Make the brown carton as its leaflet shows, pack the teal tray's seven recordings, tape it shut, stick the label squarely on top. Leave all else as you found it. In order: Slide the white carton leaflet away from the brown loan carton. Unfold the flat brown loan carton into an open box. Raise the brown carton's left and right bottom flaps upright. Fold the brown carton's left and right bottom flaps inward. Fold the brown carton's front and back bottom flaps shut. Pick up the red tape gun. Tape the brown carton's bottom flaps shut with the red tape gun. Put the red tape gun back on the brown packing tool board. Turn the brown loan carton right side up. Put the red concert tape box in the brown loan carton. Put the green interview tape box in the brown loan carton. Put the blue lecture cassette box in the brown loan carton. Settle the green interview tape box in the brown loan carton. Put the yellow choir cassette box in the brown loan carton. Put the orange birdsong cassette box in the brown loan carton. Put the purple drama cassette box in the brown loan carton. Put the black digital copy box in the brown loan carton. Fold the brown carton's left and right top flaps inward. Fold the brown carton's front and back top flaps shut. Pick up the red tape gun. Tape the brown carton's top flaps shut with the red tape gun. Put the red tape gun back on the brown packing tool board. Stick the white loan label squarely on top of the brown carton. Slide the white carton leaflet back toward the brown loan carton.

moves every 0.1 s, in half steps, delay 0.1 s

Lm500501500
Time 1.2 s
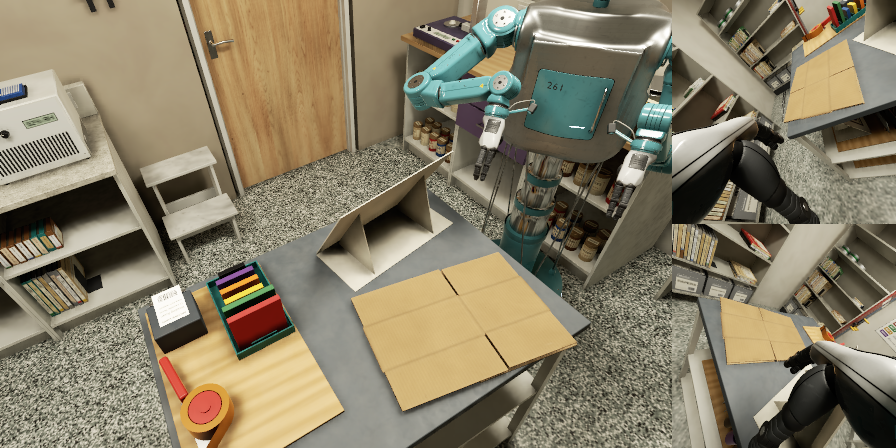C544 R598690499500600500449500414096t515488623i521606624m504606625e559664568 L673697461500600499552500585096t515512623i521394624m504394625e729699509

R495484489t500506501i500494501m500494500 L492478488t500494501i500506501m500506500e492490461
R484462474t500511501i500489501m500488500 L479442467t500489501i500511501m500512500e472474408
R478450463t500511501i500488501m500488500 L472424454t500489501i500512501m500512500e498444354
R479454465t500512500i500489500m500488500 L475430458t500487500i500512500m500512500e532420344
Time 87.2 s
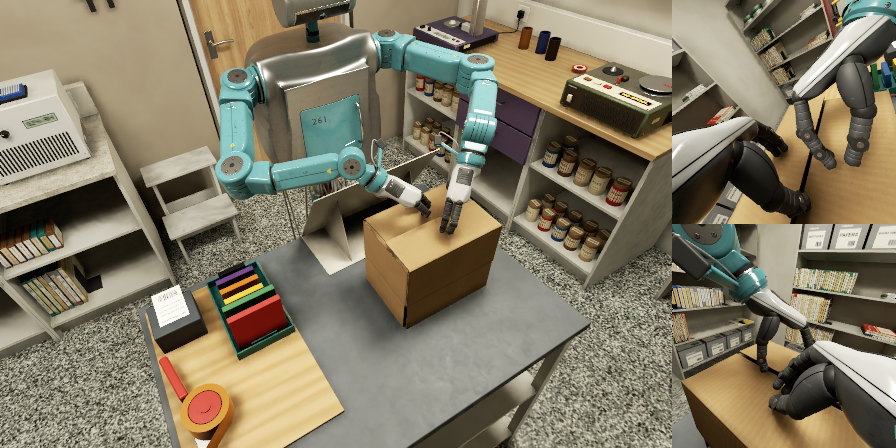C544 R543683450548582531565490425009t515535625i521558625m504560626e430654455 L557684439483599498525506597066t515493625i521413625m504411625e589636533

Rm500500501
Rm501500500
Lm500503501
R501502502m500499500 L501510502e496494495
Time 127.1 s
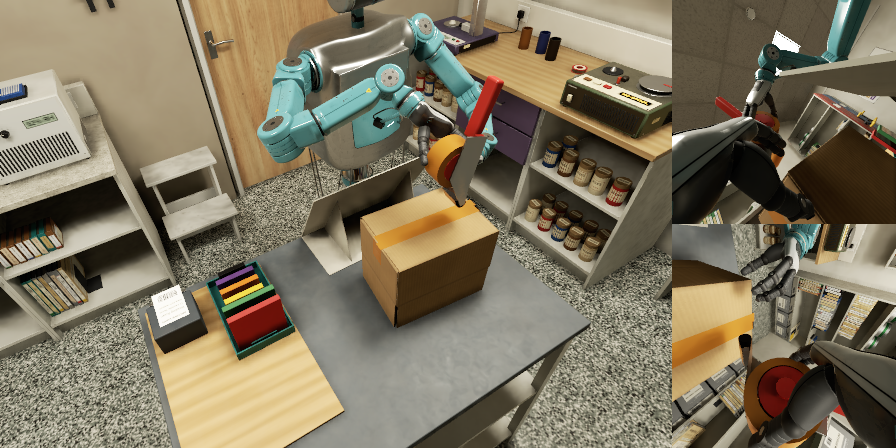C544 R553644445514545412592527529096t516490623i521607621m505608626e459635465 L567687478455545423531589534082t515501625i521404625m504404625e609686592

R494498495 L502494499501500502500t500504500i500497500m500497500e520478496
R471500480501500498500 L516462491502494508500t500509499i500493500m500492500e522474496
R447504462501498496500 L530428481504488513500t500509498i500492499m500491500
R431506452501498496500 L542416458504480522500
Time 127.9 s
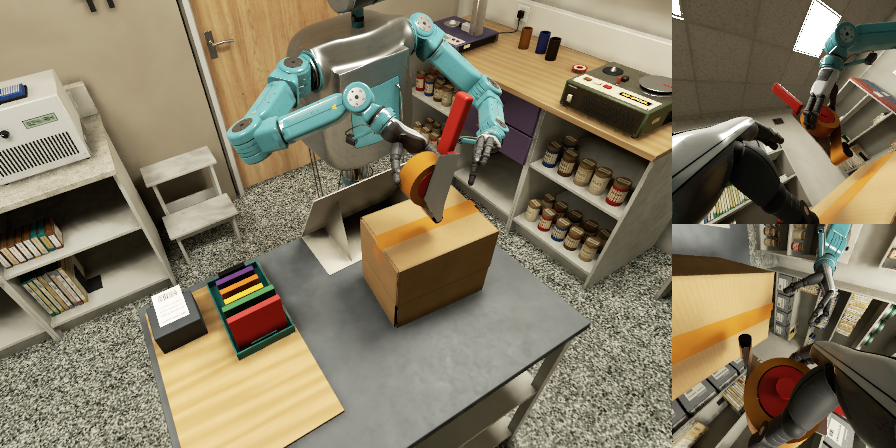C544 R535646432518546413592524532096t517490623i521607621m505608626e440637468 L580667463461542418503589545096t515512623i521394624m504394625e614677584

R431506450501498496500t496529502i500484504 L548440425526472536500
R430506448501498496500 L537448430532474536500
R431506450501498498500 L525454438538478535500
R431504450501498498500 L510460449541484532500
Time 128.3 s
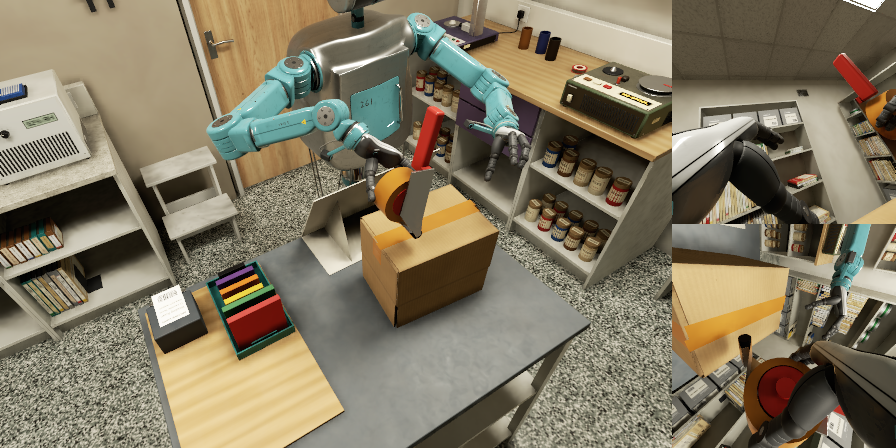C544 R523648423520546414592521533096t516490623i522607621m505608626e426637474 L588657450464548420475578557096t515512623i521394624m504394625e614666572

R431504450503496495500 L495462462545490530500
R431506450 L478464477548496527500
R431506450501498496500 L467464489549500525500
R431506452501498498500 L451462504549506523500
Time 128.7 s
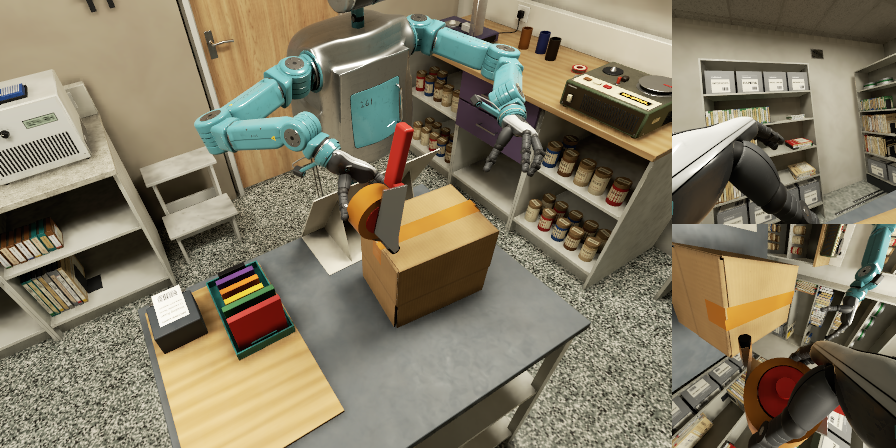C544 R507650411524547415592518536096t516490623i522607621m505608626e417636479 L587649442457564437455546577096t515512623i521395624m504394625e615642562

R431506450501498498500 L439458519551512522500
R431506450501498498500 L426454533550520520500
R436506453501498496500 L422452538545522518500
R460502470 L446468529528516510500e477466486
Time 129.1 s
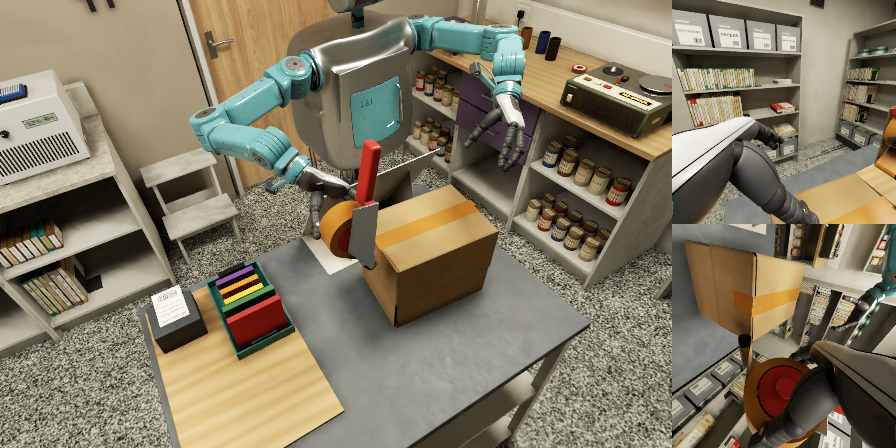C544 R492651400527548416591516538096t516490623i522607621m505608626e414636482 L573640447442574466459509591096t515512623i521395624m504394625e609624556

R484500490
hold
hold
hold
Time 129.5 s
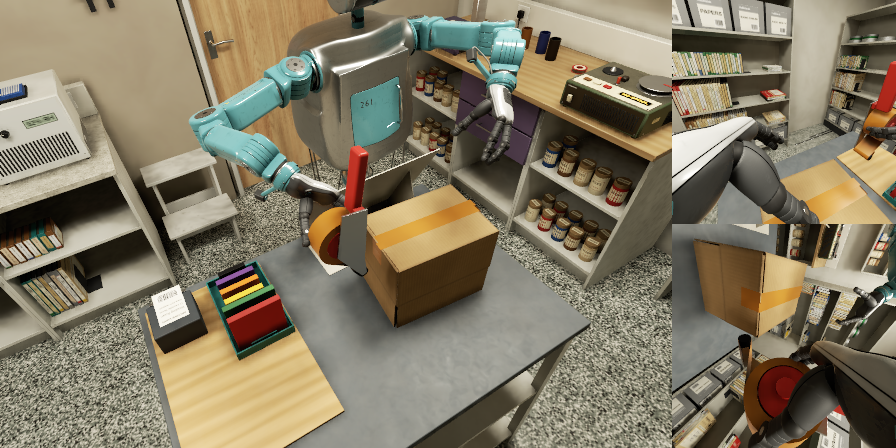C544 R489652398527547416591515538096t516490623i522607621m505608626e413636483 L569638450438575475463500593096t515512623i521395624m504394625e606620554

L498498501
hold
R499496504
R499496504500498500500t495529502i500485504m499473501
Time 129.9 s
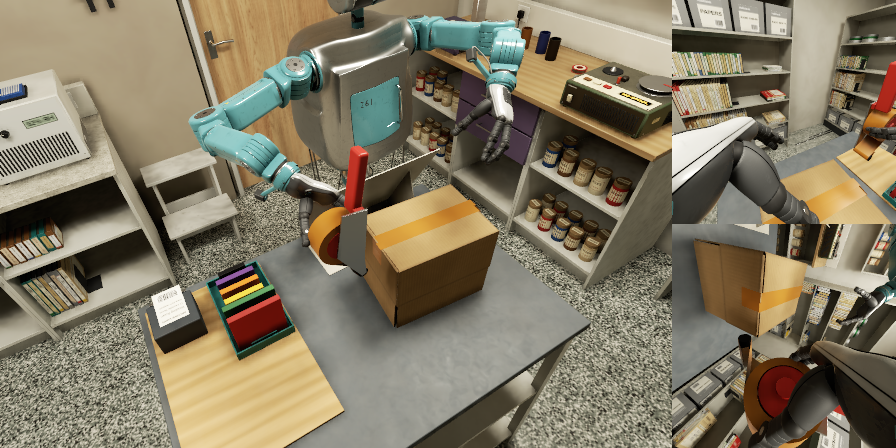C544 R489652398527547416591515538096t516490623i522607621m505608626e413636483 L568637450438575475463501593096t515512623i521395624m504394625e606620554

R499498502
hold
hold
hold
hold
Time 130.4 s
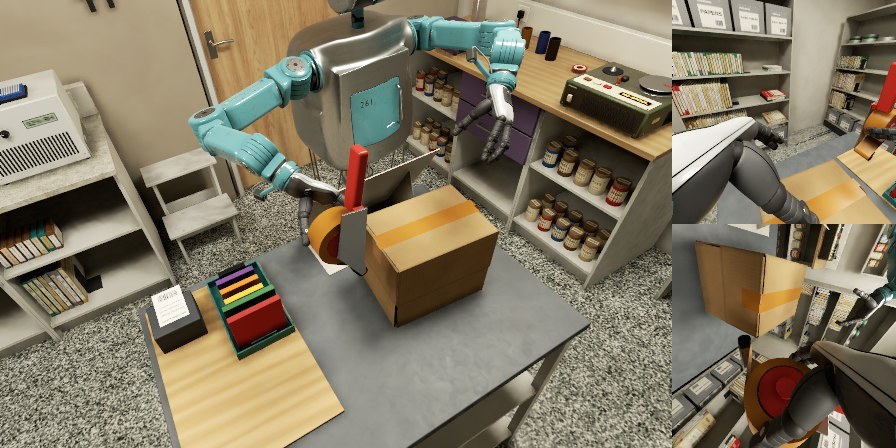C544 R489652398528548417591515539096t516490623i522608621m505608626e413636483 L568637450439575475463501593096t515512623i521395624m504394625e606620554

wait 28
Rt497530502i499486503
hold
hold
hold
hold
hold
hold
hold
hold
hold
hold
hold
hold
hold
hold
hold
hold
B500498500
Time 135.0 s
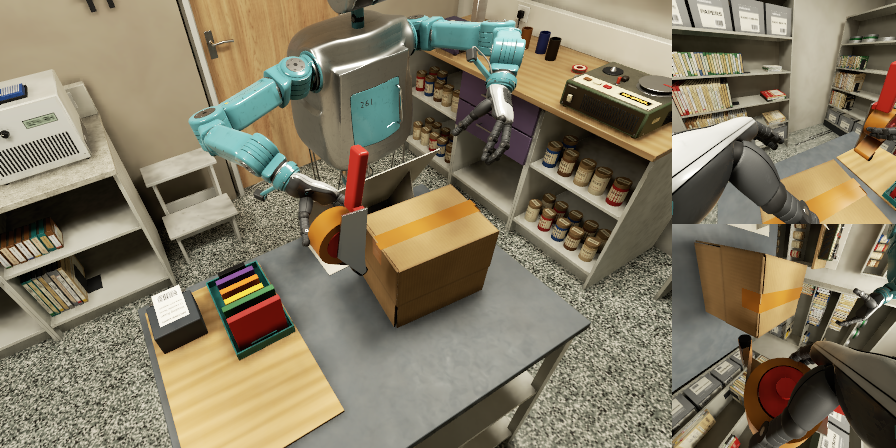C544 R489652398528548417591515539096t516490623i521608621m504609626e413636483 L568637450439575475463501593096t515512623i521395624m504394625e606620554

B499493502
B497485504
B496475505
L496500499500500500500 B495466507
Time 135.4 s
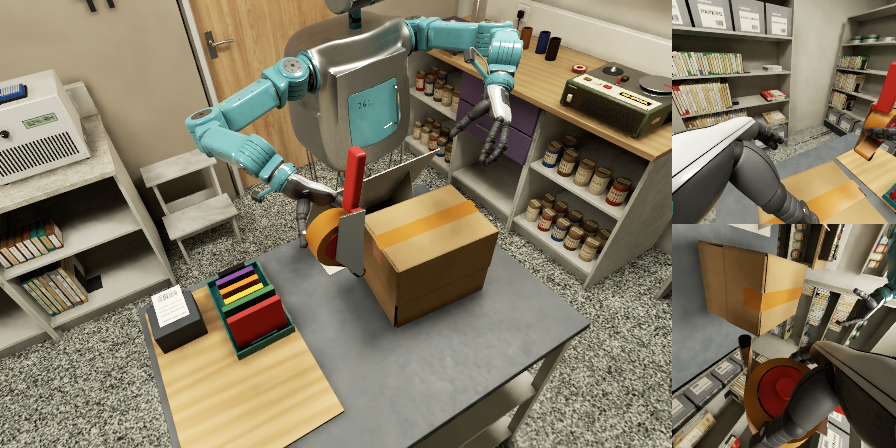C544 R487651396528548417591516539096t516490623i521608621m504609626e411636481 L566637449439575475462501593096t515512623i521395624m504394625e603620553

B494458509
B492451511
B491445512
B491440513
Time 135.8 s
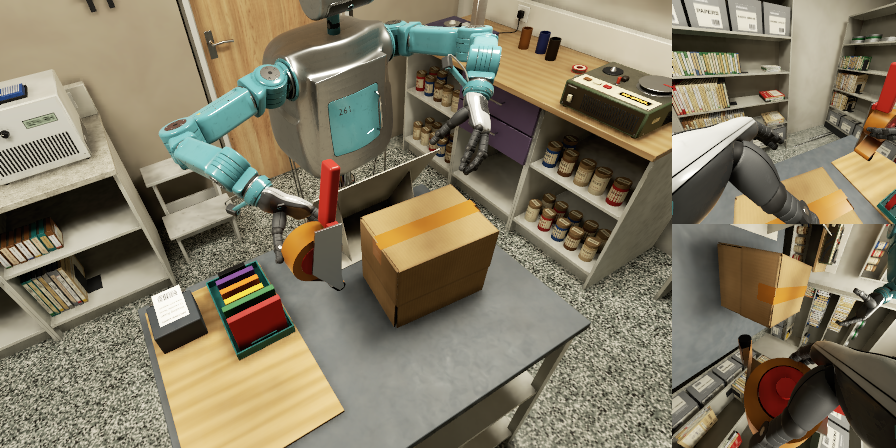C544 R475652387531548418589515542096t516490623i521608621m504609626e398636470 L552638441439575473460501592096t515512623i521395624m504394625e588620547

B491436514
B490434515
B490432515
B490432515
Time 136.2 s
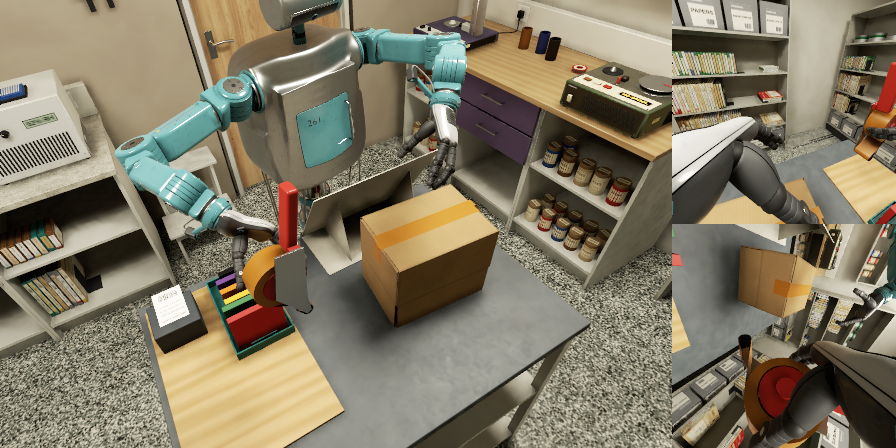C544 R458652372534548419588515546096t516490623i521608621m504609626e378636453 L533638430440575470456500590096t515512623i521395624m504394625e565620538

B490434514
B490437514
B491440513
B492445512
